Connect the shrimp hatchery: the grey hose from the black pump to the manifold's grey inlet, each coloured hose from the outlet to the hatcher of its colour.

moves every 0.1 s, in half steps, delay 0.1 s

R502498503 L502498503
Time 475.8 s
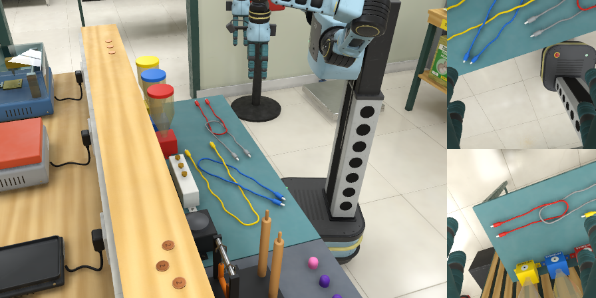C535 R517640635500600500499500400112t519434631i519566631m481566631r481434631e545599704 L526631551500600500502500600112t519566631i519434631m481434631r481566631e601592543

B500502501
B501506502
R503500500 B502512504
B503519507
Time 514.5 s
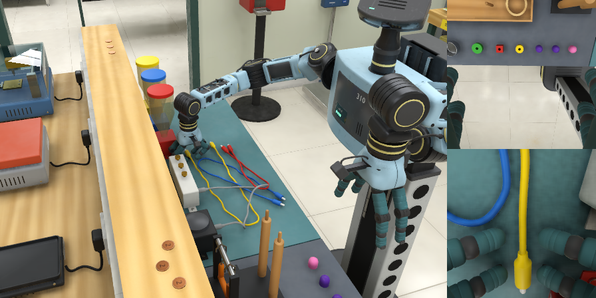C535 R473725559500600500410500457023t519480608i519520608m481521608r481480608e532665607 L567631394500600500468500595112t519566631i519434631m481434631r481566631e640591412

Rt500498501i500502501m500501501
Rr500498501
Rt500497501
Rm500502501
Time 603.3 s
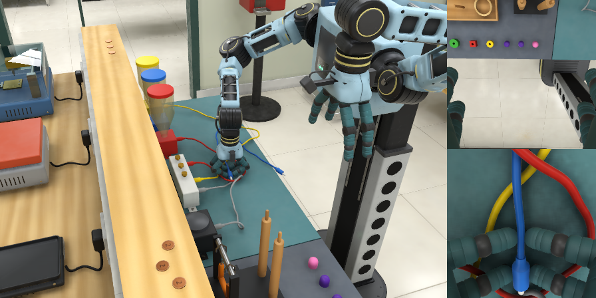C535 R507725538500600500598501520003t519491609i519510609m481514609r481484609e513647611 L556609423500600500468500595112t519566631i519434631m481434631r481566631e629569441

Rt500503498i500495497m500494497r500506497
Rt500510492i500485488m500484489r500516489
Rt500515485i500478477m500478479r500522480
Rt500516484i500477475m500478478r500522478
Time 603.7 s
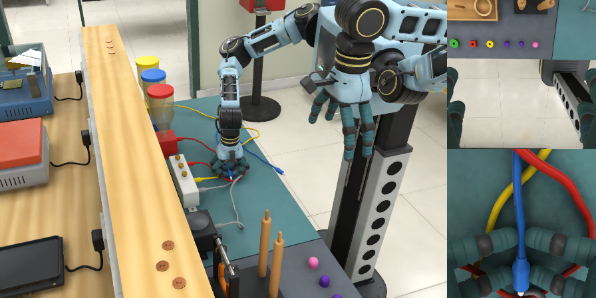C535 R507725538499600500598501520002t519491609i519509609m481512608r481487608e512647611 L556609423500600500468500595112t519566631i519434631m481434631r481566631e629569441

Ri500478476r500522479
Rr500521480
hold
R502498506
R502492506t500515486
R501480509i500478477e494486505
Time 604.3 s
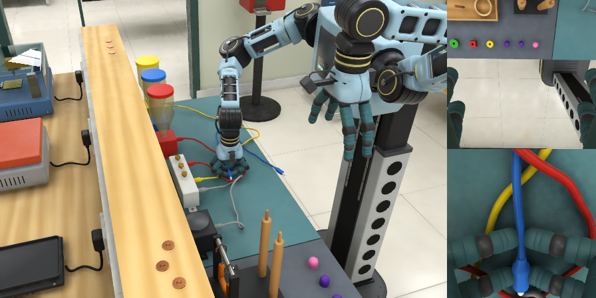C535 R507725538500600500598500520001t519491608i519509608m481511608r481488607e513647611 L556609423500600500468500595112t519566631i519434631m481434631r481566631e629569441

R500470510
R500464507
R499462506
R500470503
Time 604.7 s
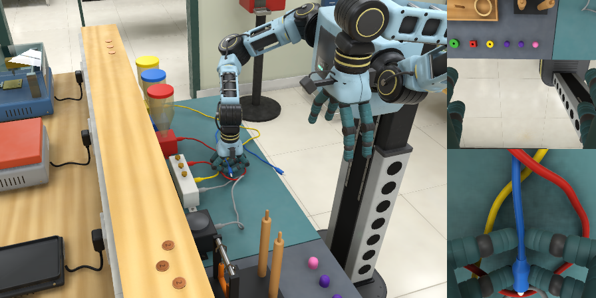C535 R507721539500600500598500520001t519491608i519509608m481511608r481488607e511644613 L556609423500600500468500595112t519566631i519434631m481434631r481566631e629569441

hold
hold
hold
hold
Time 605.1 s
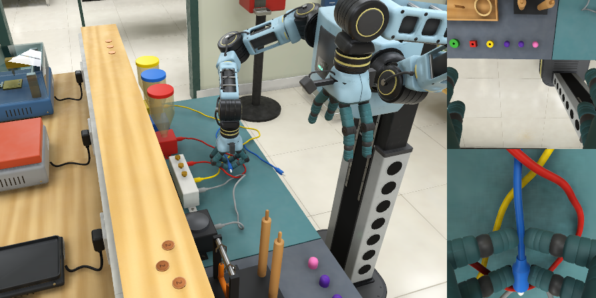C535 R507718539500600500598500520001t519491608i519509608m481511608r481488607e511643613 L556609423500600500468500595112t519566631i519434631m481434631r481566631e629569441

R504474502500514500500
R504450502502532499500
R497440500500556500500
R489446498502574499500
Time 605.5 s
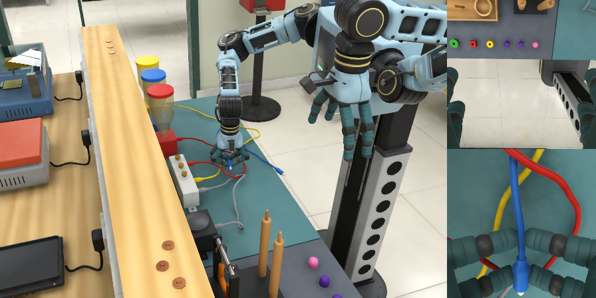C535 R507713539500600500600500507001t519491608i519509608m481511608r481488607e511642614 L556609423500600500468500595112t519566631i519434631m481434631r481566631e629569441

R478464494500588500500
R471480491500598500500
R466494487500604500500
R464500484500608500500
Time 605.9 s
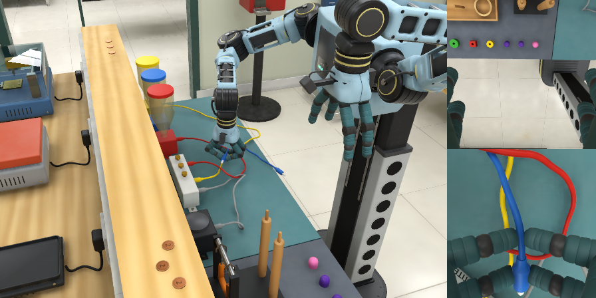C535 R503709538500600500591500459001t519491608i519509608m481511608r481488607e511643613 L556609423500600500468500595112t519566631i519434631m481434631r481566631e629569441

R460502482500608500500e500510473
R459506480500606500500
R456520480500598500500
R459536480500584500500
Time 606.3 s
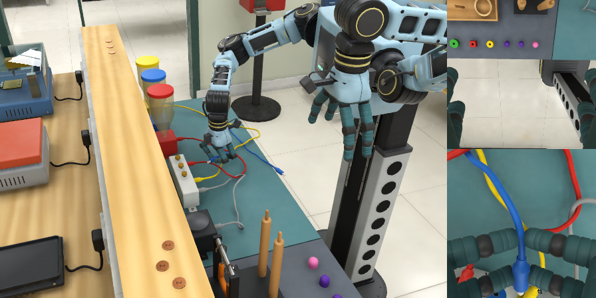C535 R497710534501600501555500417001t519492608i519509608m481511608r481488607e511645609 L556609423500600500468500595112t519566631i519434631m481434631r481566631e629569441

R465548486500558503500
R476550490500534503500
R488538497
hold
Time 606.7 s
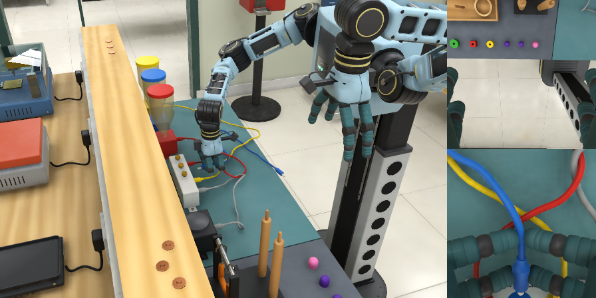C535 R492717532501600501532501405001t519492608i519509608m481511608r481488607e512648604 L556609423500600500468500595112t519566631i519434631m481434631r481566631e629569441

R500510503
hold
hold
hold
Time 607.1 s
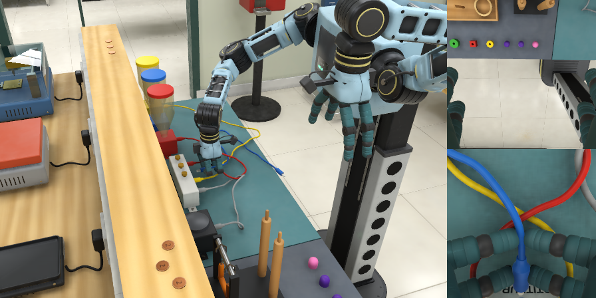C535 R492718532500600501532500405001t519492608i519509608m481511608r481488607e513649604 L556609423500600500468500595112t519566631i519434631m481434631r481566631e629569441

R494498499496498505500
R485498496494496509500
R476498495495496511500
R473500493
R473500493498498504500
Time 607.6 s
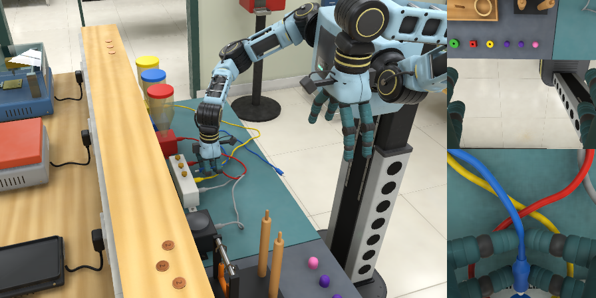C535 R489718531496600498533500406001t519492608i519509608m481511608r481488607e513648604 L556609423500600500468500595112t519566631i519434631m481434631r481566631e629569441

R475498493
R475498493
R476498495
R476498495
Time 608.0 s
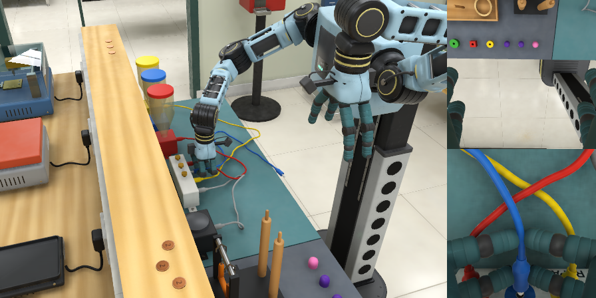C535 R485718530495600498534500406001t519492608i519509608m481511608r481488607e512648602 L556609423500600500468500595112t519566631i519434631m481434631r481566631e629569441

R475498493
R473498493
R473498493
R474498494
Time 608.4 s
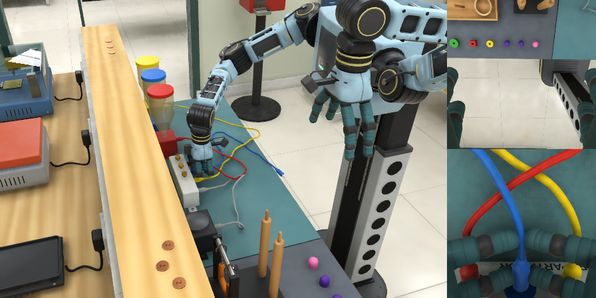C535 R483718529495600498534500406001t519492608i519509608m481511608r481488607e512648600 L557609424500600500468500595112t519566631i519434631m481434631r481566631e629569441

hold
hold
hold
hold
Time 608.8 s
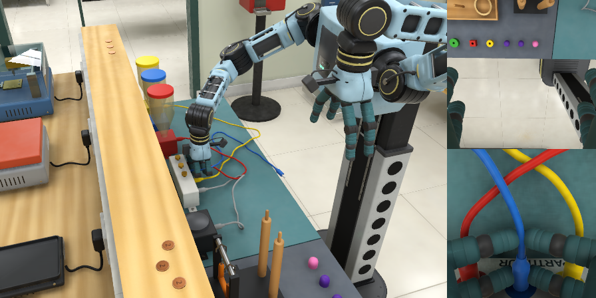C535 R482719529495600498534499406001t519492608i519509608m481511608r481488607e512648600 L557609424500600500468500595112t519566631i519434631m481434631r481566631e629569441

hold
R492498499
R500498503
R504498502
R507498503
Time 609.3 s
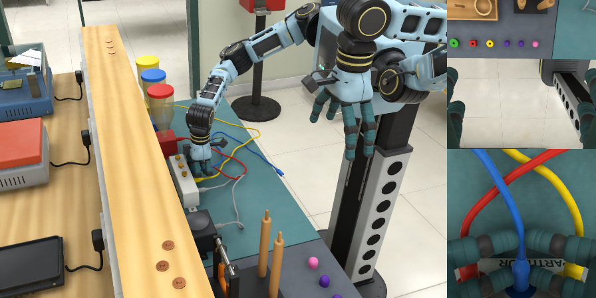C535 R482719529494600497534499406001t519492608i519509608m481511608r481488607e512648600 L556609423500600500468500595112t519566631i519434631m481434631r481566631e629569441

hold
R505498504
hold
hold
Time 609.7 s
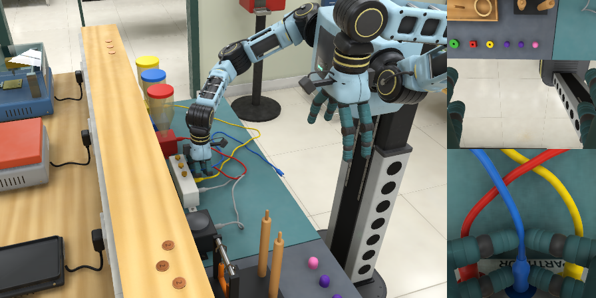C535 R483719529495600498534499406001t519492608i519509608m481511608r481488607e512648601 L556609423500600500468500595112t519566631i519434631m481434631r481566631e629569441

hold
Rt500512489i500480481m500481482r500519483
Rt500501497i500493493m500493494r500508494
Rt500487503i500511502m500509502r500492503
Rt500482504i500519503m500516504r500485504
Rt500480505i500522504m500517504r500484505
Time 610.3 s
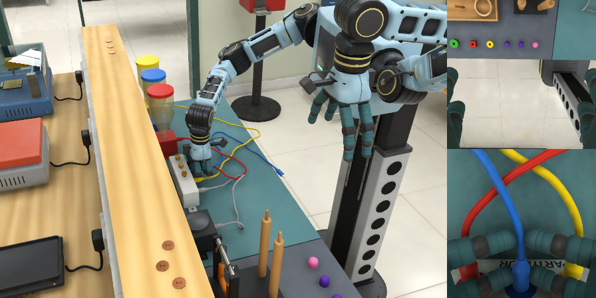C535 R483718529495600498534499406018t519482610i519516609m481517609r481482609e512648601 L556609423500600500468500595112t519566631i519434631m481434631r481566631e629569441

Rt500490502i500513503m500512503r500488503
Ri500505501m500510502r500491502
Rt500500499m500508502r500493502
Rt500501500
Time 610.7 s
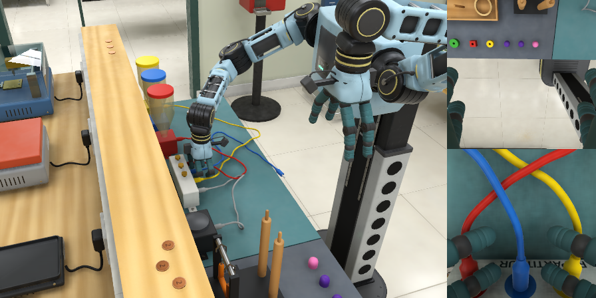C535 R483718529495600498534499406039t519473612i519528612m481525610r481474611e512648601 L556609423500600500468500595112t519566631i519434631m481434631r481566631e629569441

Rt500500501m500508503r500494502
R502492503t500499500
R508474504m500508504r500493503
R523452508502490499500m500508504
R545432514502474499500m500506502r500497501
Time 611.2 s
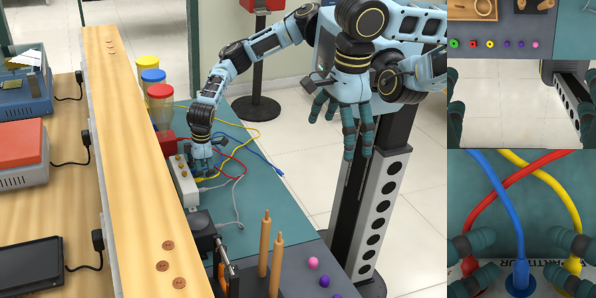C535 R484715530495600498535499406039t519473611i519528612m481530614r481471613e512647602 L556609423500600500468500595112t519566631i519434631m481434631r481566631e629569441

R574430523502450499500m500500499r500501499e491472549
R598444533502426499500m500498498e494474556
R615464536500408497500m500498498e498480556
R623480537503396498500r500501499e501486549
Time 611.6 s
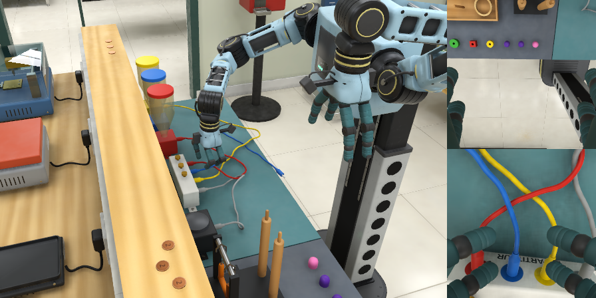C535 R494706532495600497557500418038t519473611i519528612m481529613r481472613e511643610 L556609423500600500468500595112t519566631i519434631m481434631r481566631e629569441

R625490536505392496500m500499499
R625500533505390496500
R624508531505390496500
R624514529503390498500
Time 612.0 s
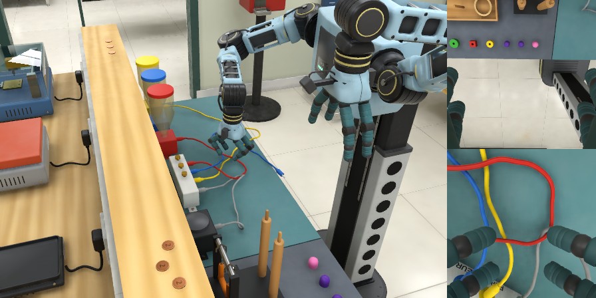C535 R515705538498600497595501468038t519473611i519528612m481527612r481472612e511642616 L556609423500600500468500595112t519566631i519434631m481434631r481566631e629569441

R623520527503390498500
R622524523503390498500
R617526519504394499500
R608528516503402500500
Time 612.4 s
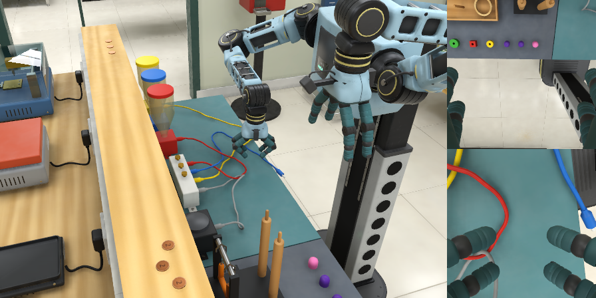C535 R531708541500600498598500519038t519473611i519528612m481527612r481472612e511644615 L556609423500600500468500595112t519566631i519434631m481434631r481566631e629569441

R591524513503418500500
R574520511502434499500
R552514507502456499500
R531508505500474500500
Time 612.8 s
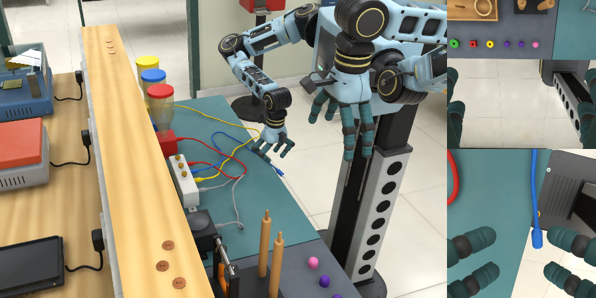C535 R545712543500600500581500559038t519473611i519528612m481527612r481472612e512646611 L556609423500600500468500595112t519566631i519434631m481434631r481566631e629569441

hold
R505500504500496500500
hold
hold
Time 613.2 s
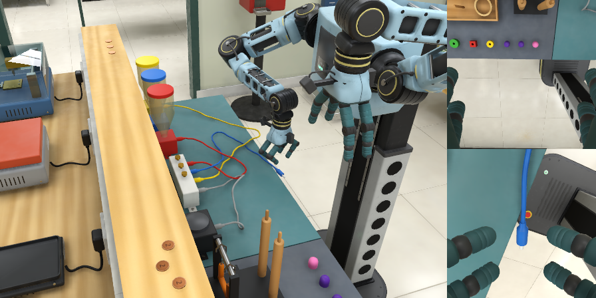C535 R548712543500600500576500565038t519473611i519528612m481527612r481472612e512646610 L556609423500600500468500595112t519566631i519434631m481434631r481566631e629569441

hold
R502504503494500509500t500503498i500497498m500497498r500503498
R504510505490502520500
R507516507483502532500t500503498i500497498m500497498r500503498
R507520507477502544500t500504499i500497498m500497498r500503498
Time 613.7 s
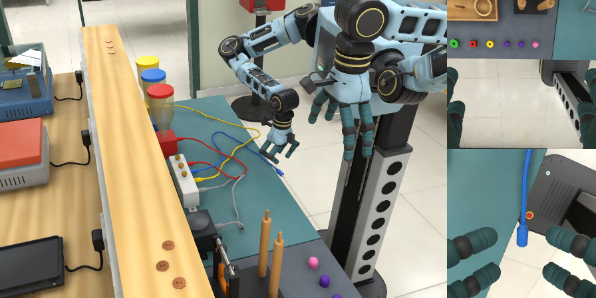C535 R548713544495600497576506565034t519475610i519525610m481525610r481475610e512647610 L556609423500600500468500595112t519566631i519434631m481434631r481566631e629569441

R510524507473500552500t500504500i500497499m500497499r500503499
R511526509471500558500i500496500m500496500r500504500
R513524508469498559500t500505497i500493496m500493496r500507496
R511524509469498559500t500501500i500498500m500498500r500502500
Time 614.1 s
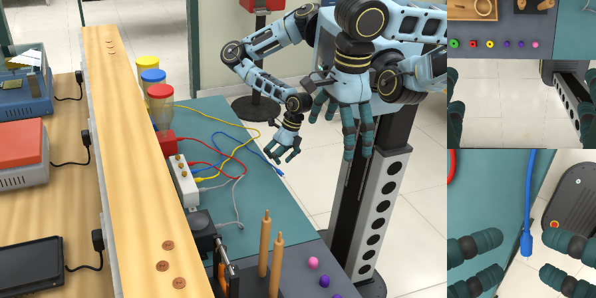C535 R548717544469594484571534562026t519479609i519522609m481522609r481478609e515652607 L556609423500600500468500595112t519566631i519434631m481434631r481566631e629569441

R508528504469496559500e541556475
R504532502471496558500e551564493
R495534496477496546500e550556511
R489532495485496531500e541542522
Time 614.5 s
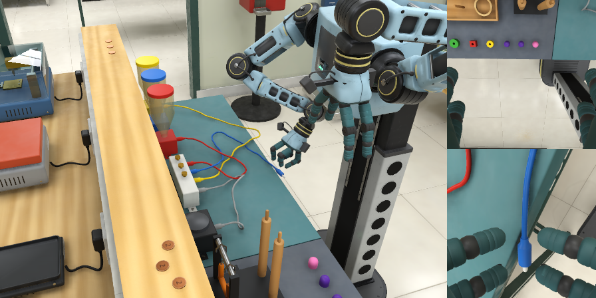C535 R548722544442576470554563555024t519480609i519520609m481520609r481480609e522661605 L556609423500600500468500595112t519566631i519434631m481434631r481566631e629569441

R484526495e526524526
R484520495e516514523
R488512497
hold
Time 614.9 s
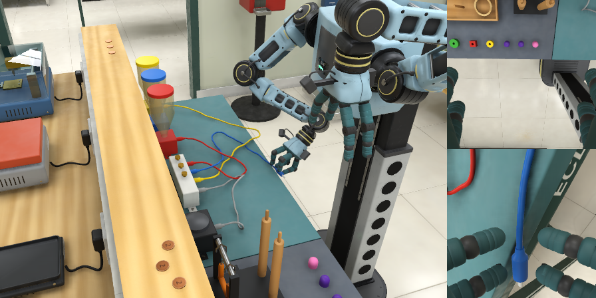C535 R546726543436569466547570553024t519480609i519520609m481520609r481480609e525665608 L556609423500600500468500595112t519566631i519434631m481434631r481566631e629569441

hold
hold
hold
R498500501t500505500i500495500m500495500r500505500e505502506
R498502501e508504511
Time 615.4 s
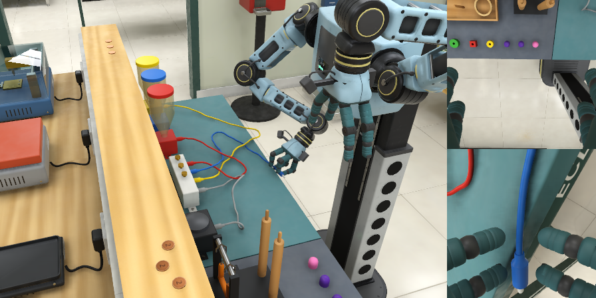C535 R546726543436569466547571553022t519481609i519520609m481519609r481480609e526665609 L556609423500600500468500595112t519566631i519434631m481434631r481566631e629569441

Rt500505500i500495500m500495500r500505500e512506516
R501500502t500505500i500495500m500495500r500505500
R505496504t500505500i500495500m500495500r500505500e514508519
R507488507500500497500t500505500i500495500m500495500r500505500e514508522
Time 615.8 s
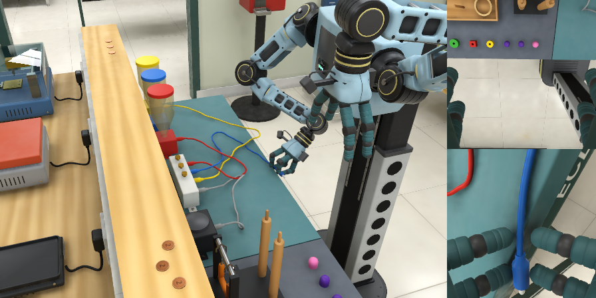C535 R545726543436569466547571553009t519488609i519513609m481514609r481485609e527665611 L556609423500600500468500595112t519566631i519434631m481434631r481566631e629569441

R511476509505502489500t500505500i500495500m500501500r500499500e513506532
R513466511508504480500t500505500i500495500m500501499r500499499
R510460507512506472500t500505500i500495500
R509462506514506468500t500506499i500494499
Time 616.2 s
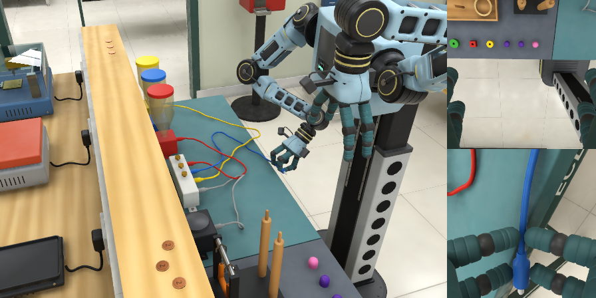C535 R547722544441575469554564554001t519492610i519510610m481515609r481485609e528666615 L556609423500600500468500595112t519566631i519434631m481434631r481566631e629569441

R505472504511504475500t500504497i500494496m500494497r500506497
Rt500510490i500484486m500484489r500516489
Rt500515483i500477475m500477479r500523479
Rt500516483i500476473m500477477r500523477
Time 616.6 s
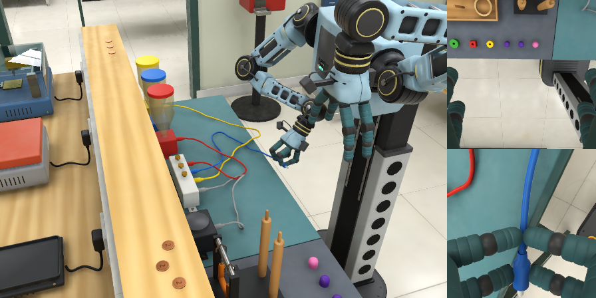C535 R548719544450582474561555556000t519494609i519508609m481512608r481487608e527664617 L556609423500600500468500595112t519566631i519434631m481434631r481566631e629569441

Ri500477475
Rt500515485
R501498502500500497500
R496486501505506484500
R488468504511514467500
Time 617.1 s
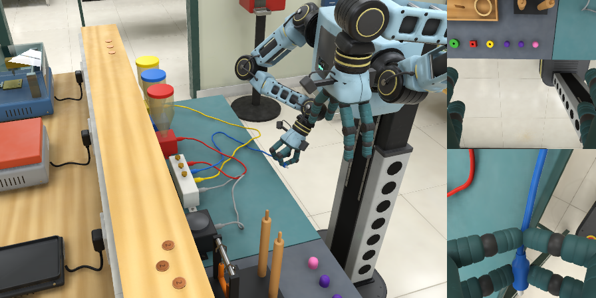C535 R548719544450583474562555556000t519495608i519508609m481511608r481487608e527664617 L556609423500600500468500595112t519566631i519434631m481434631r481566631e629569441

R468450513516528451500
R447436526518544440500
R418434547514562441500
R394438569508578450500
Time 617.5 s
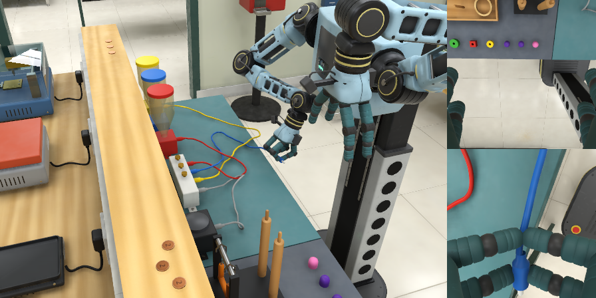C535 R543712546470595488581532549000t519495608i519508609m481511608r481487608e524659622 L556609423500600500468500595112t519566631i519434631m481434631r481566631e629569441

R379446585504588460500
R373454594501594467500
R372464600497594475500
R374474606495594479500m500479478
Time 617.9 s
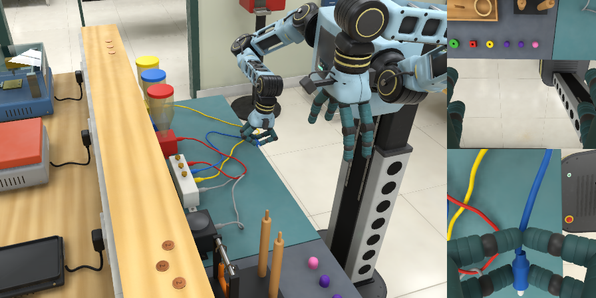C535 R525704559489599500599511507000t519495608i519508609m481511608r481487608e524648637 L556609423500600500468500595112t519566631i519434631m481434631r481566631e629569441

R379486612492590486500
R381496618492588489500
R386508622492586496500
R388516625493584500500
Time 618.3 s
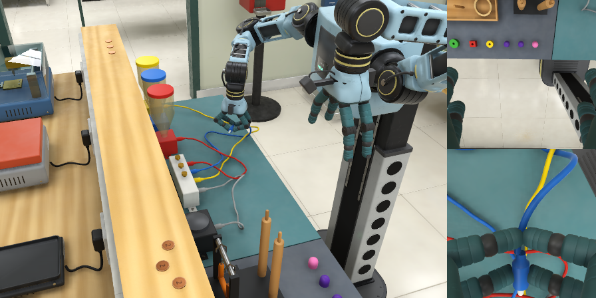C535 R506702576499600499591501459000t519495608i519508609m481511608r481487608e530638650 L556609423500600500468500595112t519566631i519434631m481434631r481566631e629569441

R392522627495582504500
R393526629496580505500
R392528627496580505500
R393534622497576507500
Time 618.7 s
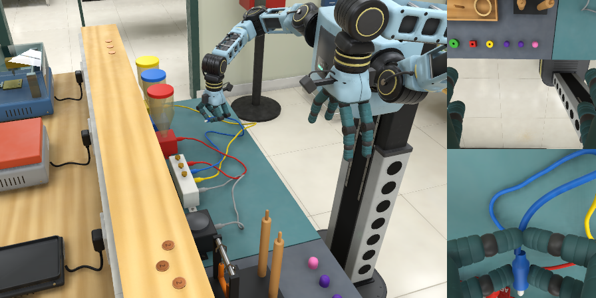C535 R489706595497600497565499424000t519495608i519508609m481511608r481487608e535631656 L556609424500600500468500595112t519566631i519434631m481434631r481566631e629569441

R395548598499564506500
R403562567499548506500
R423566533500530503500
R444558511
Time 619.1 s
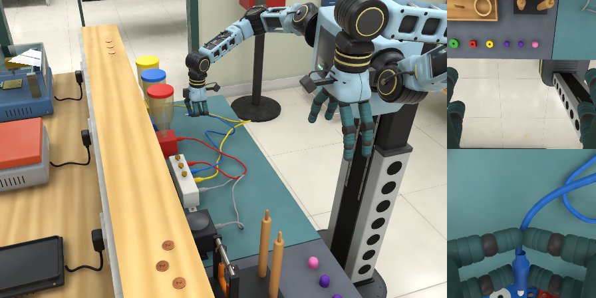C535 R472713609494600497536499407000t519495608i519508609m481511608r481487608e533635654 L556609424500600500468500595112t519566631i519434631m481434631r481566631e629569441

R469540498
hold
hold
Ri500478476
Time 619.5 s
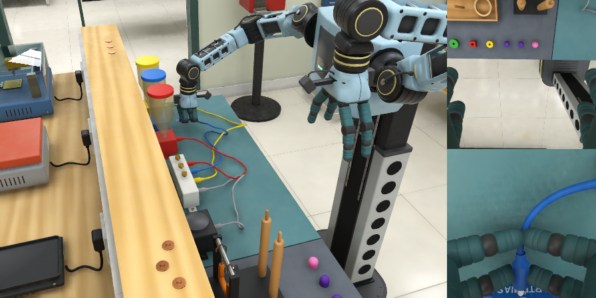C535 R467719610494600497532499405000t519495608i519507609m481511608r481487608e531639650 L556609423500600500468500595112t519566631i519434631m481434631r481566631e629569441

hold
hold
hold
hold
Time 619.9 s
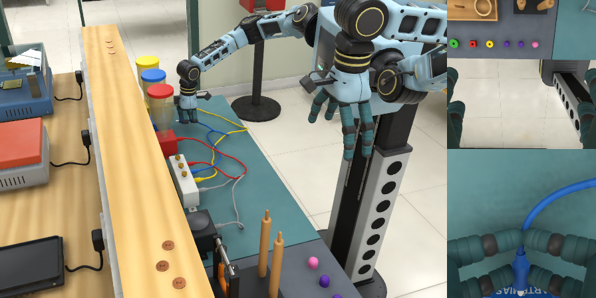C535 R467719609494600497532499405000t519495608i519507609m481511608r481487608e531639650 L556609424500600500468500595112t519566631i519434631m481434631r481566631e629569441

hold
R500498500
hold
hold
R502500499
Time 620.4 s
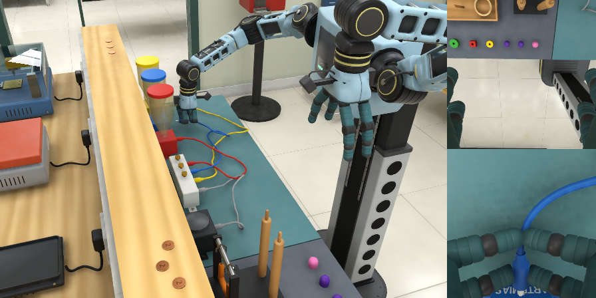C535 R466719609494600497532499405000t519495608i519507609m481511608r481487608e531639650 L556609424500600500468500595112t519566631i519434631m481434631r481566631e629569441

hold
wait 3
R488498497500500503500
R475496493501498504500
R466498490499498506500
